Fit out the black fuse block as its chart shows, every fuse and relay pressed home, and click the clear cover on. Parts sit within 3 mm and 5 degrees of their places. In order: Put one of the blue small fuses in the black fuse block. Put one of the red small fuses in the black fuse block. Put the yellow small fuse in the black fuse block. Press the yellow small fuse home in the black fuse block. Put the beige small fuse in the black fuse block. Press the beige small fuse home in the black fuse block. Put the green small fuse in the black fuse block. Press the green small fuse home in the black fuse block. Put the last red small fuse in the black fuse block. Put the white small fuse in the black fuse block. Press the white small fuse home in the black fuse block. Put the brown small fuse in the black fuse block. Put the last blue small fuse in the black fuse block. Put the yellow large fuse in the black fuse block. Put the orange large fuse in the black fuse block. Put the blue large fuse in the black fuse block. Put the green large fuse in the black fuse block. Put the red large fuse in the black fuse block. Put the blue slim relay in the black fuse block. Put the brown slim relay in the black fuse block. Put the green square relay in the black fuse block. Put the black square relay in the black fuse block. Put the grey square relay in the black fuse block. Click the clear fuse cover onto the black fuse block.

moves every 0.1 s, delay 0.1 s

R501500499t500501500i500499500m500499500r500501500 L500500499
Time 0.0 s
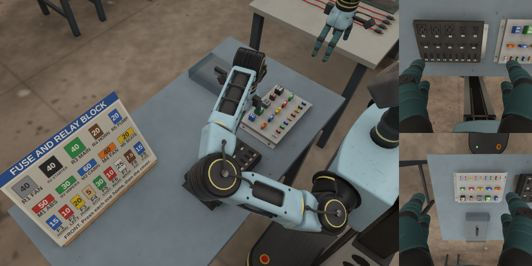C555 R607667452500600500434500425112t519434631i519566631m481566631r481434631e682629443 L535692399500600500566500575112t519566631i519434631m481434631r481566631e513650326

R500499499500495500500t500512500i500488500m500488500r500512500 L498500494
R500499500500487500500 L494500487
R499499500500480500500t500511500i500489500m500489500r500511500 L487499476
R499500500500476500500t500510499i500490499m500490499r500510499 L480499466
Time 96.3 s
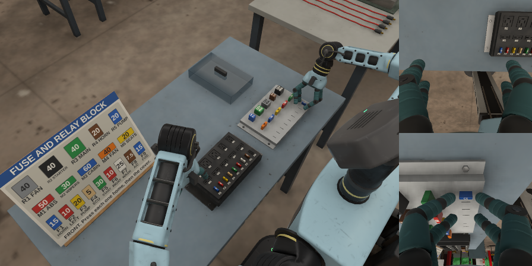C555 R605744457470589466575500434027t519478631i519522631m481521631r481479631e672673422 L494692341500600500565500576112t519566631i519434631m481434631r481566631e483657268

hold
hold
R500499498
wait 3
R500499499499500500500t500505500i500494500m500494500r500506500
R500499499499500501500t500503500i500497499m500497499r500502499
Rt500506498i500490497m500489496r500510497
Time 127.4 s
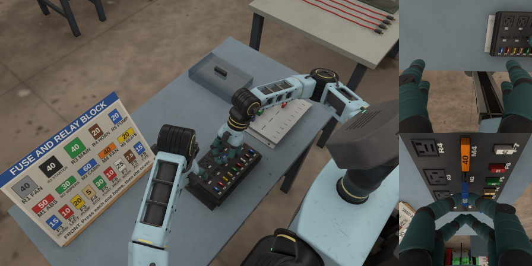C555 R522730386470589466575500434002t519490630i519509631m481505630r481495630e606697437 L494692340500600500565500576112t519566631i519434631m481434631r481566631e483657267

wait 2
R501501500
R502502499499500500500
R502504499
R502506499
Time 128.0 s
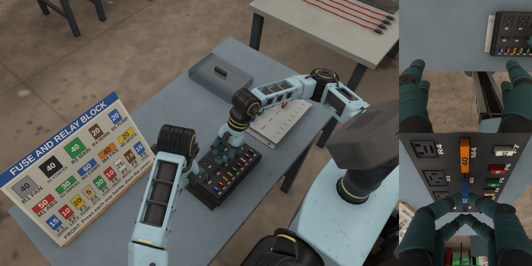C555 R522731386470589466575500434002t519490630i519509631m481505630r481495630e606698437 L494692340500600500565500576112t519566631i519434631m481434631r481566631e483657267

R501507500
R501507500
R501507500
R501507500
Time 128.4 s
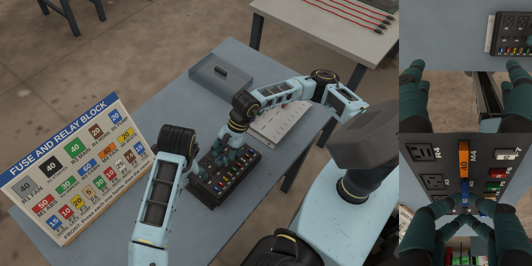C555 R522733386470589465575500434002t519490630i519509631m481505630r481495630e607698436 L494692340500600500565500576112t519566631i519434631m481434631r481566631e483657267

R501507500
R501508500
R501509500
R501510500t500524487
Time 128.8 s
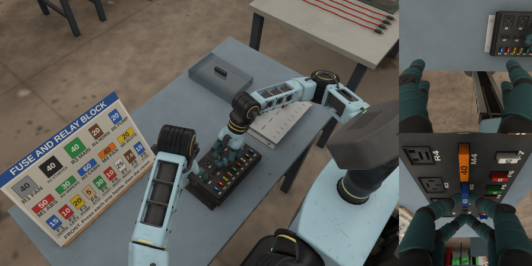C555 R522734386470589466575500434002t519491630i519509631m481505630r481495630e607699436 L494692340500600500565500576112t519566631i519434631m481434631r481566631e483657267

R501510500
hold
hold
hold
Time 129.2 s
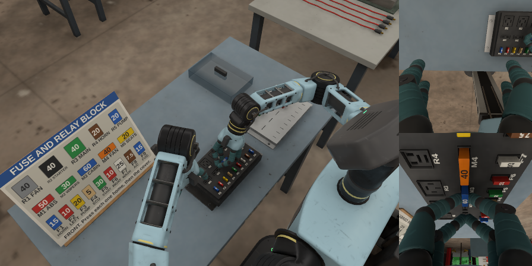C555 R522736386470589466575500434002t518490630i519508631m481505630r481495630e607700436 L494692340500600500565500576112t519566631i519434631m481434631r481566631e483657267

R501503499t500518490i500470481m500475483r500526482
R501501499t500506497i500489495m500491495r500510495
R501500499t500499500i500501500m500501500r500499500
R501498499t500497500i500503500m500503500r500497500
R501493499500500500500t500496500i500505500m500504500r500495500
R501487499t500493500i500507500m500508500r500491500
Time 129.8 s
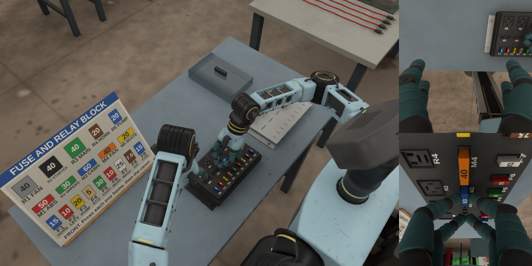C555 R522735386470589466575500434008t518487630i519512631m481508630r481492631e607700436 L493692341500600500565500576112t519566631i519434631m481434631r481566631e483657267

R502478501
R506472505t500498501i500503500m500506501r500493501
R517471518i500501500
R530475531m500502500r500498500
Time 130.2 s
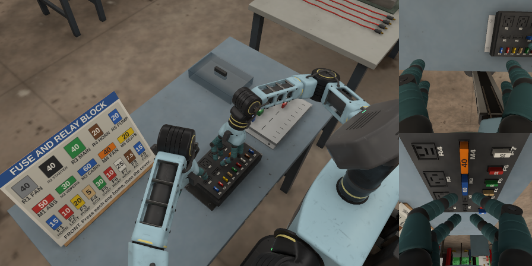C555 R524727388470589466575500434018t518483631i519517631m481515631r481484631e608696437 L493692340500600500565500576112t519566631i519434631m481434631r481566631e483657267

R541483542
R547491548m500501500
R550496551
R550499552
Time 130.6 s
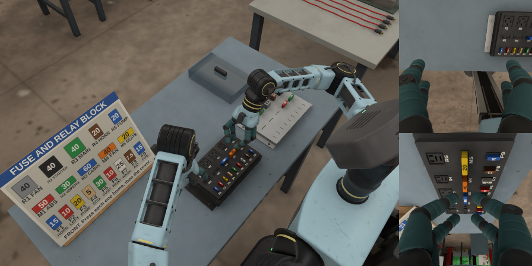C555 R536723401469589466575500434017t518483631i519517631m481516631r481484631e621694440 L494692340500600500565500576112t519566631i519434631m481434631r481566631e483657267

R550500552
R550500552
R551500552
R551500552
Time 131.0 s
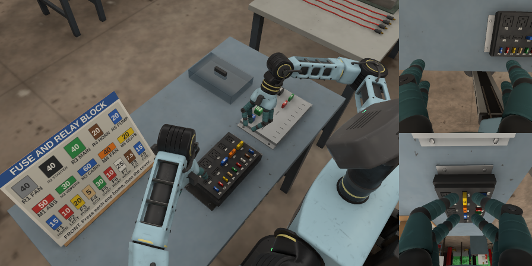C555 R554723421470589466575500434017t518483631i519517631m481517631r481483631e646688437 L494692341500600500565500576112t519566631i519434631m481434631r481566631e483657267

R550500552
R550500552
R550500552
R550500552
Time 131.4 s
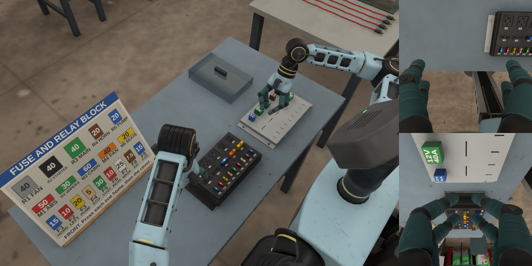C555 R568723436470589465575500434017t518483631i519517631m481517631r481483631e656683433 L494692341500600500565500576112t519566631i519434631m481434631r481566631e483657267

R550499552
R550501551
R547511548
R542522543
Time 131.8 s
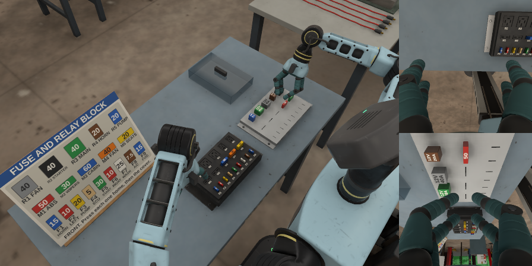C555 R584723454470589465575500434017t518483631i519517631m481517631r481483631e663679429 L494692341500600500565500576112t519566631i519434631m481434631r481566631e483657267

R531534531
R519539519
R510537508
R504530503
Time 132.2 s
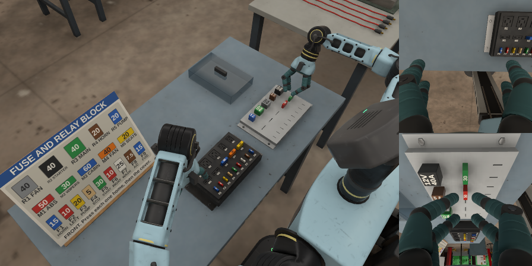C555 R593734464470589465575500434017t518483631i519517631m481517631r481483631e663679429 L494692341500600500565500576112t519566631i519434631m481434631r481566631e483657267

R502522500
R501516499
hold
hold
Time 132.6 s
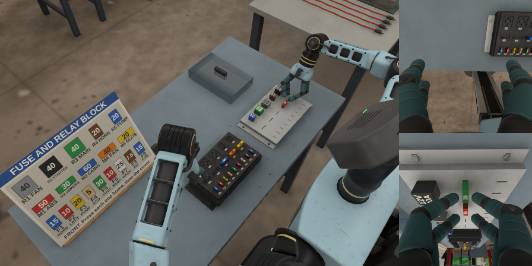C555 R594741465470589465575500434017t518483631i519517631m481517631r481483631e663681429 L494692341500600500565500576112t519566631i519434631m481434631r481566631e483657267

R500501499
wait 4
R500499498
R499499498
hold
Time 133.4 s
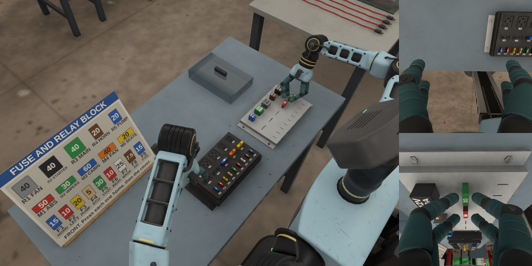C555 R594742465470589466575500434017t518483631i519517631m481517631r481483631e663681429 L494692341500600500565500576112t519566631i519434631m481434631r481566631e483657267

hold
R500499498
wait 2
Rt500506500i500495500m500495500r500504500
R501500499500500501500
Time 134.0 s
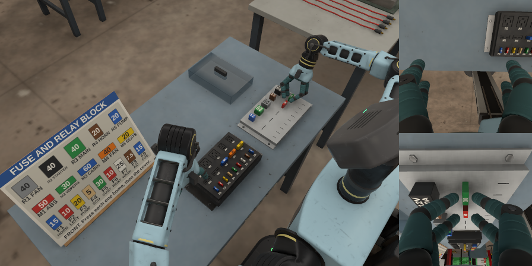C555 R593742465470589466575500434016t518484631i519516631m481516631r481484631e663681429 L494692341500600500565500576112t519566631i519434631m481434631r481566631e483657267

Rt500506500i500495500m500495500r500504500
Rt500506500i500495500m500495500r500505500
Rt500506500i500494500m500495500
R500499498t500500499i500499499m500495500r500505500
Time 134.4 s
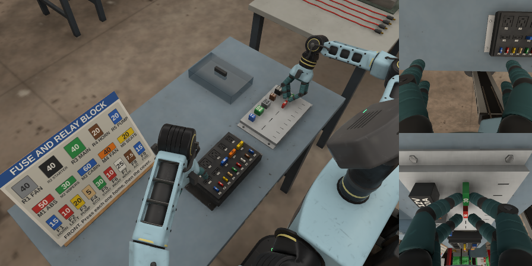C555 R593742465469589466575500434006t518490632i519512632m481511631r481488631e663681429 L494692341500600500565500576112t519566631i519434631m481434631r481566631e483657267

Rm500495500r500505500
R500498498m500496500r500505500
R500494499t500502500i500497499m500499500r500501500
R500487499t500511496i500484494m500486493r500513493
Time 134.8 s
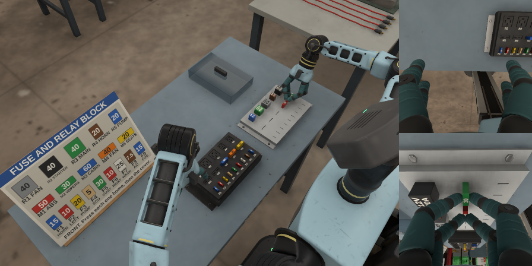C555 R593742465469589466575500434007t518489631i519512631m481507632r481493631e663680429 L494692341500600500565500576112t519566631i519434631m481434631r481566631e483657267

R500479498t500520490i500471484m500473482r500526483
R498471496t500526484i500463475m500466473r500534474
R491461489m500467474
R483454480t500524486
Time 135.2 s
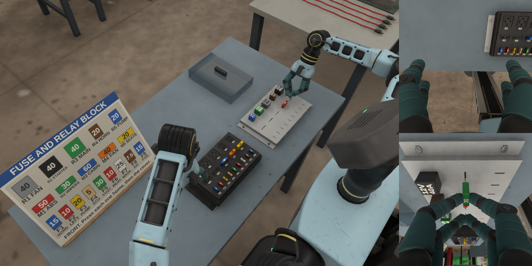C555 R592733464469589466575500434002t518492630i519510631m481504630r481495630e664679429 L494692341500600500565500576112t519566631i519434631m481434631r481566631e483657267

R473458469
R464469459
R458482453499500500500
R455491450
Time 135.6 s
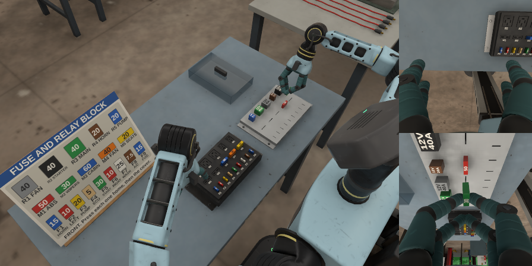C555 R582722452470589466575500434002t518492630i519510631m481504630r481495630e663679429 L494692341500600500565500576112t519566631i519434631m481434631r481566631e483657268

R453496448
R453498448e478512514
R453499448e473513515
R453499448e467513516
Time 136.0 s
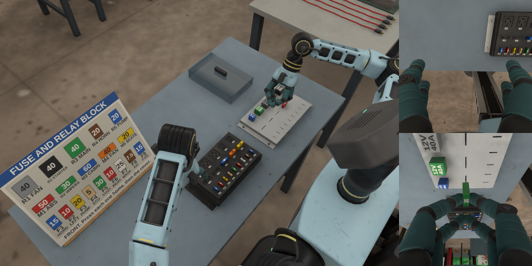C555 R567721435470589466575500434002t518492630i519510631m481504630r481495630e656683433 L494692341500600500565500576112t519566631i519434631m481434631r481566631e483657268

R453500447e463516516
R453500447e455515516
R453499447
R453499448
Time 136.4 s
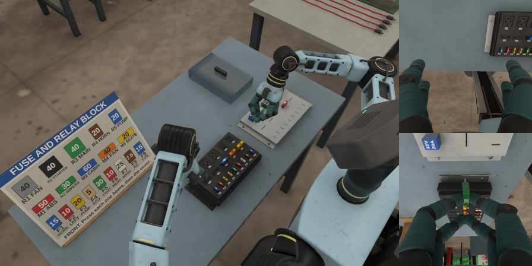C555 R551721418470589466575500434002t518492630i519510631m481504630r481495630e643688438 L494692341500600500565500576112t519566631i519434631m481434631r481566631e483657268

R453499448
R453500447500500500500
R453500447
R453500447
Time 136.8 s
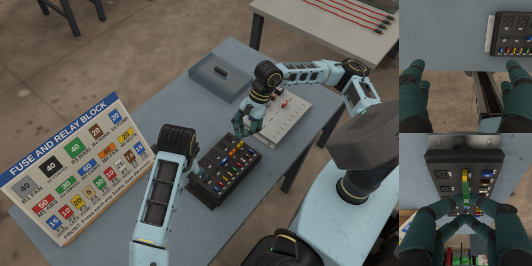C555 R536721401471589466575499434002t518492630i519510631m481504630r481495630e623692440 L494692341500600500565500576112t519566631i519434631m481434631r481566631e483657268

R453500448
R454501449
R460506454
R467511462
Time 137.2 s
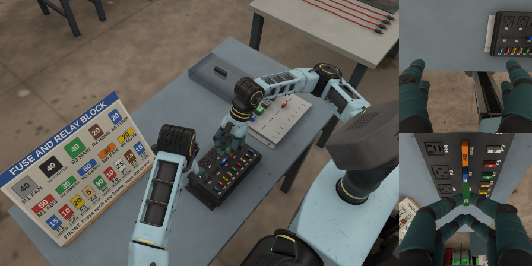C555 R521722384471589466575499434002t518492630i519510631m481504630r481495630e602693437 L493692340500600500565500576112t519566631i519434631m481434631r481566631e484657268

R478516474
R488519485
R495518493
R499515497
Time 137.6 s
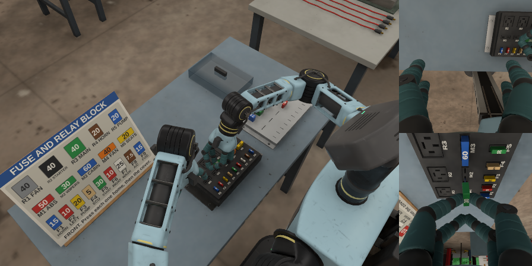C555 R515727378471589466575499434002t518492630i519510631m481504630r481495630e596696433 L493692340500600500565500576112t519566631i519434631m481434631r481566631e483657268

Rt501523487i500464474
hold
R501501500
hold
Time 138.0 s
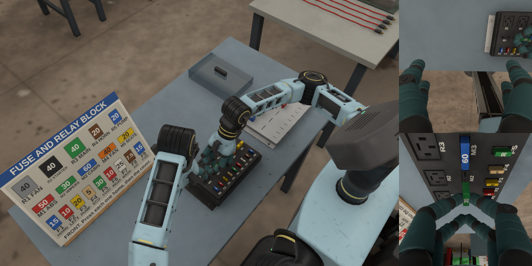C555 R515730377470589466575500434002t519492630i519510631m481504630r481495630e596697433 L493692340500600500565500576112t519566631i519434631m481434631r481566631e483657268

hold
hold
hold
R502500500
hold
R502500501
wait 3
